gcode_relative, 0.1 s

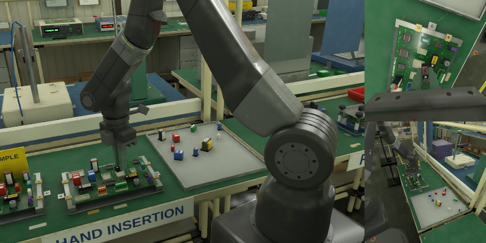R 509 188 72, 0 0 -100, -98 -21 1, 14. Camera -296 487 588, 77 -48 -42, -53 -84 -1

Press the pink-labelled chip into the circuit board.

G91 G1 X-2.6 Y10.5 Z-2.9 A-0.2 B0.1 C-4.3 S0.0
